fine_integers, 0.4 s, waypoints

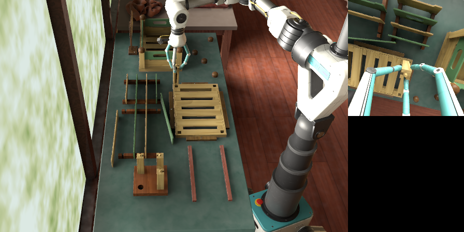R 367 -563 145, 1 0 -100, -56 -83 -1, 27, tips 0 -19 199, 18 11 199, -17 10 199. Base. Camera 949 829 1328, -27 -65 -71, -93 36 2
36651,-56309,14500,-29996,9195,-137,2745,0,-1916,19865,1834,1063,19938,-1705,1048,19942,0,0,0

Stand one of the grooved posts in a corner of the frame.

35678,-57725,12340,-30050,9213,-127,1273,0,-1044,19606,333,243,19436,-234,399,19443,-16,8,-3
